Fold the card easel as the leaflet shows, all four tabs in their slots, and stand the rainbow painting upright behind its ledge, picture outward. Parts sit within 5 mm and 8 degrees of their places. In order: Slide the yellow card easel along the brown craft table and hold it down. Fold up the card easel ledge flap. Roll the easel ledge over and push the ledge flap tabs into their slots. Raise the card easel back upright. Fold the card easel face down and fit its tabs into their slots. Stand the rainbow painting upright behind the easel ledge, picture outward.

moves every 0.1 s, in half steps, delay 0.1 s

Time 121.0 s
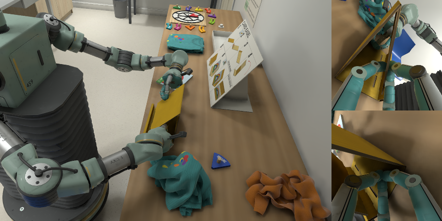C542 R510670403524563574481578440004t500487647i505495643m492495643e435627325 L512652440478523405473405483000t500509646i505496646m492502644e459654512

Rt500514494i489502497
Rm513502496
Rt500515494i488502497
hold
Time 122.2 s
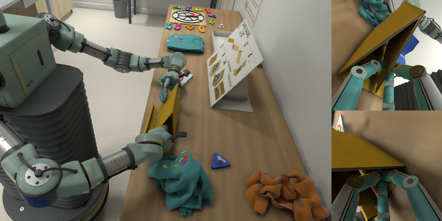C542 R510670402524563574481578440004t500486649i505495644m493494645e435627325 L511656440479524405469407483000t500509646i506497646m493501644e457656513

hold
hold
hold
L498510503t500478486i476516479m524508482
Rt500516492 L493512503t500476485i474517477m525510480
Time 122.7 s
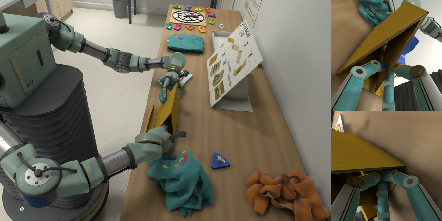C542 R510670402524563574481578440003t500487649i505495644m493494645e435627325 L511656440479524405469407483000t500509646i507497646m494501644e457656513

L488514504i473517477m526510480
L488516504t500476484m526510479
L485520505
L488522504
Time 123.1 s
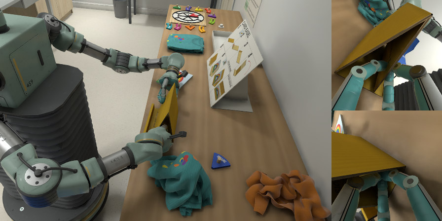C542 R510670402524563574481578440003t500487649i505495644m493495645e435627325 L509657440479524405468407483000t500509646i507497646m494501644e455658514

L489524503i472516476
L491524504
Rt500513494i491502497m510503497 Li471513477m525509480
Rt500510496i495505500m506506500 Li470513476
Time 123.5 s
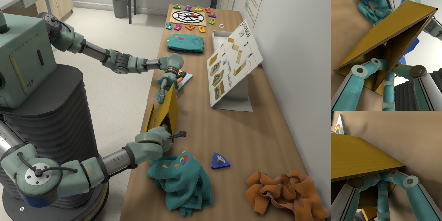C542 R510670403524563574481578440003t500487649i505495644m493495645e435627325 L508658441479524405468407483001t500510647i509500646m495502643e454659515

Rt500509496i495506500m506506500
Rm506506499
Rm506507499
hold
Rt500509496i496507500 L494516501
Rt500508496m505506500 L494512501
Ri496507500 L496508500
Ri496507500m505506500 L496500500
L497494498
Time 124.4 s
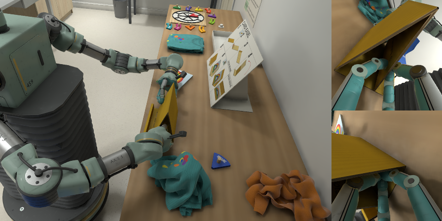C542 R510670403524563574481578440004t500486649i505495644m493495644e435627325 L508658441479524405469407483000t500510646i509500646m495502644e454659515

Ri496508500 L498492499
Rt500507496m504507500 L498490499
hold
Lt500479487i473514479m523509483
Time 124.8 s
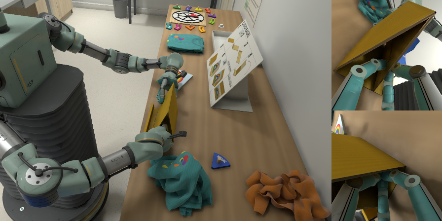C542 R510670403524563574481577440004t500486648i505495643m493495644e435627325 L508657441479525406469407482000t500508646i508498646m494500644e455659515

Rt500507497i497508501 Lt500483490i478512484m518507488
hold
hold
Rt500506497
Ri497509501
Rm504508500 L500498500
hold
hold
Rm503508501
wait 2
Rt500505498 Lt500491495i488507493m510504494
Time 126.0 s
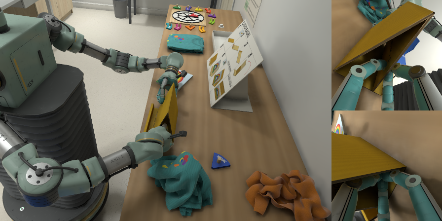C542 R510670403524563574481577440003t500486648i505496642m493495643e435626325 L508657441479525406469407482000t500508646i509497647m494500644e455658515

Ri498509501 Lt500499500i499500500m501500500
Lt500501500i501499500m499499500
Lt500503500i502499500m498499500
Lt500504499i503500499m497498499
Lt500507499i507497499m494495500
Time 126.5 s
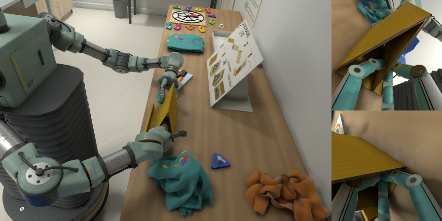C542 R510670403523563574481577439003t500486648i506496642m493495643e435626325 L508657441479525406469407482005t500511647i511495647m492498645e455658515

Lt500513500i512493499m487490501
Li509493500m489491502
Rm502507501
hold
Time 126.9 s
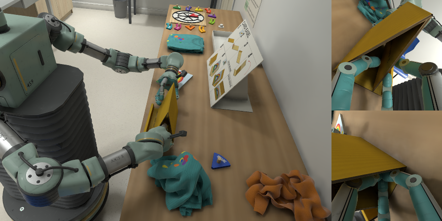C542 R510670403523563574481577439003t500486648i506496642m493495643e435626325 L508657441479525406469407482031t500524646i521489646m480489646e455658515

Lt500501500
L498500499
R496518500 L499500502
R496516500i498509501 L500498507
R493504496t500504498i499509502 L502494523
R493486489 L505488541
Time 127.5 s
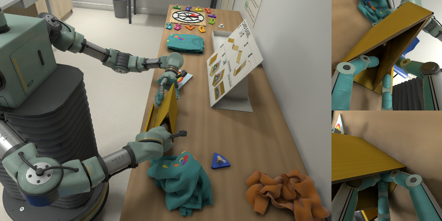C542 R510670403523564574481577439003t500486648i506496642m493496643e435626325 L509657442479525406469407482033t500525646i522488647m479488646e455658516

R489470469 L509482557
R485458445 L508476566503502499500
R481448429i498504500 L504468564511504497500
R477446420t500511494i488496492m512495492 L500456552523508498500e523440527
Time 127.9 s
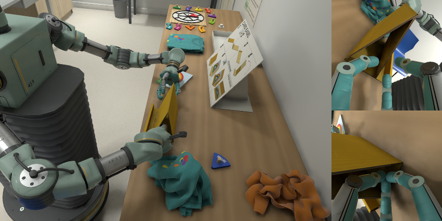C542 R509666398523564573480577439001t500489646i506504645m493503645e433624323 L510655450478526406469407481033t500525646i522488647m479488646e455655520

R466436434500502500500t500509495i491497493m509496493 L495450537533510497500
R448420458497504501500t500496500i503504499m497503499 L495446527543512496500
R431398485496506502500t500483502i517512502m484510502e456436453 L493448522545512495500
R420386504493506503500t500479502i521513503m480512503 L492450521548512495500
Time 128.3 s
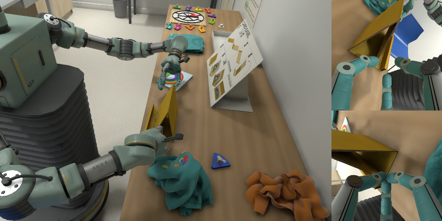C542 R502653387524565572479576438010t500486645i510508643m489506644e425616312 L510647457473546415466413464033t500525646i522488647m479488646e460641526

R416384518492506505500t500486502i516509503m485509503 L491454522546514494500
R419390532491508506500i507503501m493504501 L492460521548514495500
R426404553489512507500t500499500i501499501m499501500 L492464521545514495500
R438420577489516507500t500501499m501500500 L493468519545512495500
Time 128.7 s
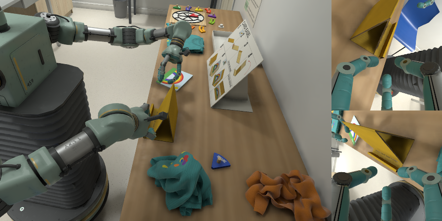C542 R489635391526569567474572436041t500472647i525516646m475514646e419603307 L509641461469567433460427445033t500525646i522488647m479488646e465625526

R447436603486518508500i499498500 L493472519541510495500
R456450623483520508500t500502500i499498500m502499500 L493478515534508495500
R462458632483522508500i499499500e574416585 L495486511521506497500
R467466631483522508500i499499500
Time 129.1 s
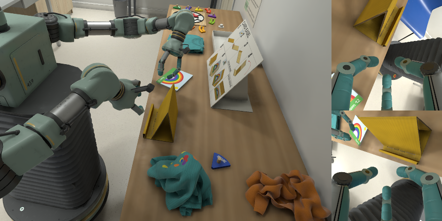C542 R482627406529575559465566433038t500474646i524514646m476514646e424594312 L508638464468579448456439434033t500525646i522488647m479488646e467616525

R473472611487520506500i499499500
R479478582490514505500i499499500
R485484550t500501500i499499500m501499500
R491492522497504501500i499499500
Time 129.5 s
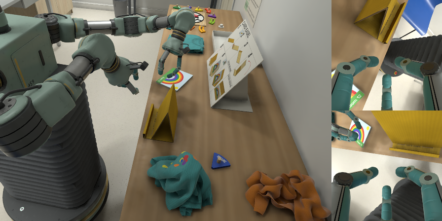C542 R478623424532581550456559433036t500474647i523513646m477513646e435582327 L508638465467581451455441433033t500525646i522488647m479488646e468614525

hold
hold
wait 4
L495498497
hold
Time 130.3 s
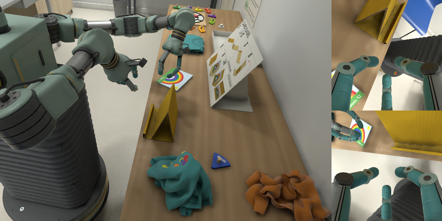C542 R477623425533581549455559433034t500475647i522513646m478512646e436580330 L508638465467581451455441433033t500525646i522488647m479488646e468614525

hold
hold
hold
B501507500
B503518501
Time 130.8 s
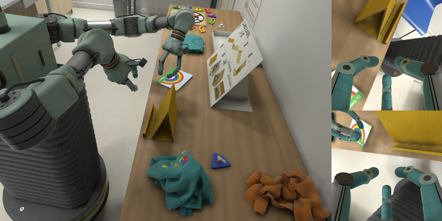C542 R477623425533581549455559433034t500475647i522513646m478512646e436580330 L508638464467581451455441433033t500525646i522488647m479488646e468614525

L498498503500500500500 B505532502
R501498513 B507544502
B509555503
L498500506 B510561503
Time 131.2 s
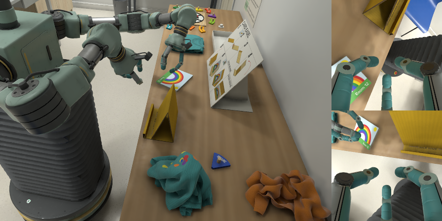C542 R482623439532581549455559433034t500475647i522513646m478512646e441580342 L512638478468581451455441433033t500525646i522488647m479488646e471614536

B511564503
B511565503
B510562503
B509557503
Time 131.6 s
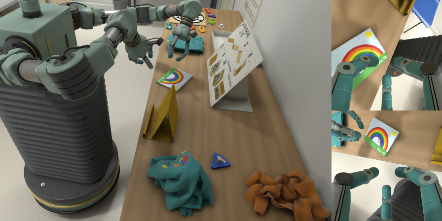C542 R492623469532581549456559432034t500475647i522513646m478512646e452580373 L522638508468581450456441432033t500525646i522488647m479488646e481614568

B508548503
B506537502
B504524501
hold
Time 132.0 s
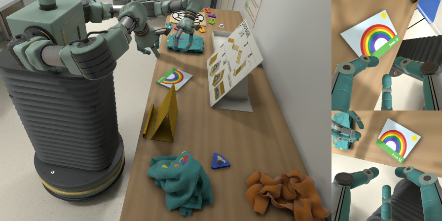C542 R497623485532581549456558431034t500475647i522513646m478512646e457580386 L526638525468580450456441432033t500525646i522488647m479488646e485614582

hold
hold
hold
hold
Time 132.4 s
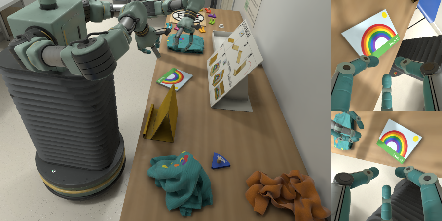C542 R497623484532581550457559432034t500475647i522513646m478512646e458580389 L526638524468581451456441432033t500525646i522488647m479488646e486614584

hold
hold
hold
hold
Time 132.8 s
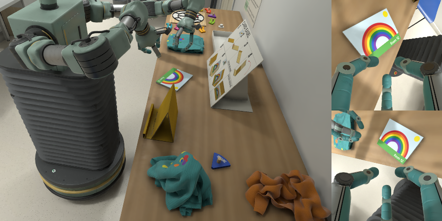C542 R497623486532581549457559432034t500475647i522513646m478512646e458580389 L527638525468581450456441432033t500525646i522488647m479488646e486614584

R502510497 L499504497
R508526498 L504512498
R519554496 L511530497
R528578494 L519544496
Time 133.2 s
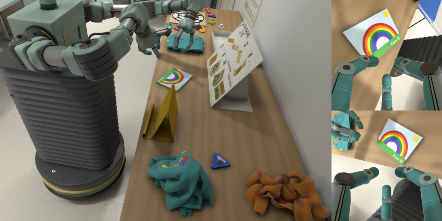C542 R498625485532581549457559432034t500475647i522513646m478512646e458581389 L527639525468581450456441432033t500525646i522488647m479488646e486614584

R531596491 L526560493
R534606491 L531568491
R536608492500502500500 L531572491
R536608492 L530570493501502498500
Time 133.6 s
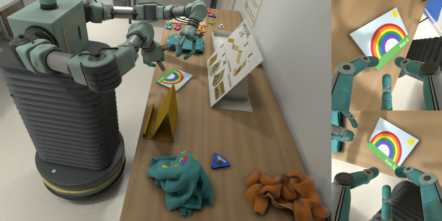C542 R505643484531581549456559432034t500475647i522513646m478512646e462593389 L532651524468581450456441432033t500525646i522488647m479488646e487618580

R533600492 L525562494
R529588492 L519550496
R522566495 L514536497
R514544497 L508522498
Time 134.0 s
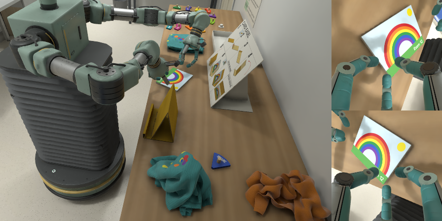C542 R510659483531581549456558432034t500475647i522513646m478512646e463604390 L537660523468581451456441432033t500525646i522488647m479488646e489620575

R507522497 L504510498
R501508498
hold
hold
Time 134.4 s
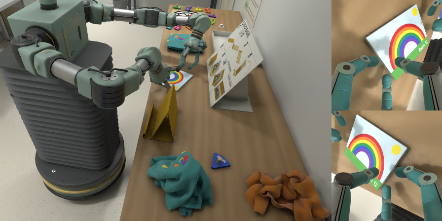C542 R511662483532581549456559432034t500475647i522513646m478512646e463606390 L538662523468581451455441432033t500525646i522488647m479488646e489621573

hold
hold
L496496500
R499496502
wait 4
R497504501 L496502500
R497510501 L494510498
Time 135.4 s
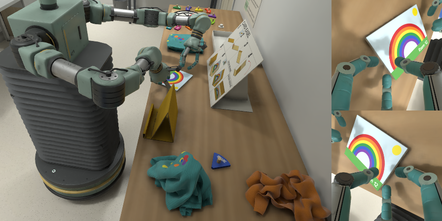C542 R511662483532581549456559432034t500475647i522513646m478512646e464606390 L538662523468581451455441432033t500525646i522488647m479488646e489621573

R499522502e502516504 L494522498
R500530504501500498500e505516508 L492530495502500501500
R504526509e507516511 L490526489
R506518513 L486516484
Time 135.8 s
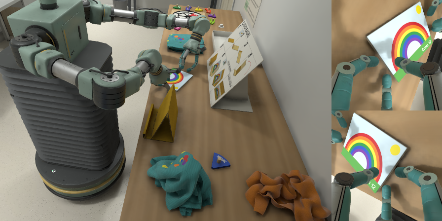C542 R512666483532581549456559432034t500475647i522513646m478512646e464607391 L537666523468581451456441432033t500525646i522488647m479488646e489622573

R509504515 L485506483
R508498514 L486498484
R504492512 L489492488
R503486511 L489486488499500502500m499501500
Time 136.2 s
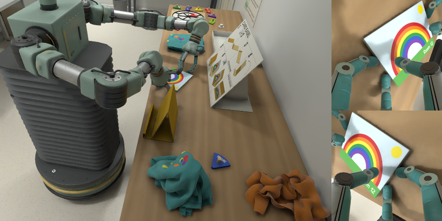C542 R513667485532581549456559432036t500475647i522515646m478515646e465608393 L536667521468582452456442431035t500525646i522485647m479485646e488625574

R495472508499500497500i500497500 L484474492496500500500
R484458507500500493500i500495500m500495500 L475458494492500497500i500504500m499504500
R473444505499500490500 L465446495490500496500i500506500e486510529
R468440506497500489500i500493500m500493500 L459442493489502495500m499506500
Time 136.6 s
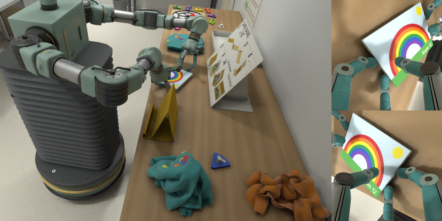C542 R511662486534581548457559432037t500475647i522516647m478517647e465605393 L534662521470581450455441432037t500525646i522483647m479483647e487625578

R471448505496500491500i500492500m500492500 L462450493490502496500i500507499m499507500
R478460505498498492500 L469462492i500508499m499508500
Ri500491499m500491499 L479476492496502500500i500509499
Ri500491499m500490499 Li500509499m499509499
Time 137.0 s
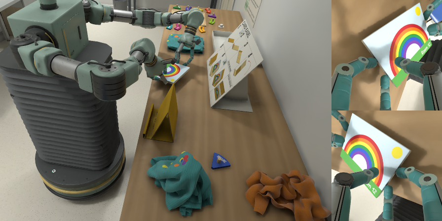C542 R507656486537581546459559430036t500475647i522516647m478516647e464600392 L530655521472580447453441434036t500525646i521484647m478484647e485626582

R500492504i500491499 Li500510499m499510499
R501492506i500491498m500490498 Li501510499m499510499
Ri500490498m500489498 Li501511499m499511499
hold
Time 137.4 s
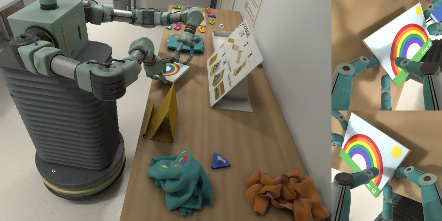C542 R507655485537581546459559430035t500475647i522514647m478515647e464600391 L530655521472580447453441434035t500525646i521485647m478485647e485626583

R502494508502500497500m500489498
Ri499490499 Li501510499m499510499
Rm500489498 Li501510499m499510499e502494497
Li501511499m499511499e503480502
